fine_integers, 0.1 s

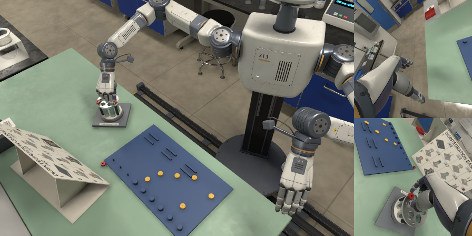R 348 -632 122, 1 0 -100, 97 25 1, 12, tips 13 28 124, 18 65 125, 7 45 70, -10 41 62, -22 41 56. L 608 112 230, 0 0 -100, -100 0 0, 96, tips 15 12 123, 21 -106 124, 4 -106 125, -13 -107 122, -28 -104 102. Base. Camera 1084 14 1008, -61 -28 -74, -37 93 -6
34760,-63190,12205,19138,24778,64,1176,1296,2807,12421,1825,6497,12528,694,4469,6961,-980,4143,6177,-2195,4085,5562,60836,11205,22988,22220,-22197,-6,9600,1510,1199,12309,2107,-10566,12423,400,-10620,12530,-1252,-10689,12155,-2812,-10439,10221,0,0,0

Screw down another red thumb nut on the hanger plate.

34750,-63219,12206,19142,24772,60,318,-4,3507,12421,2925,5897,12528,692,4462,6963,-982,4141,6181,-2172,4086,5573,60832,11195,22990,22220,-22198,-7,9600,1510,1199,12309,2107,-10566,12423,400,-10620,12530,-1252,-10689,12155,-2812,-10439,10221,-3,-5,-4
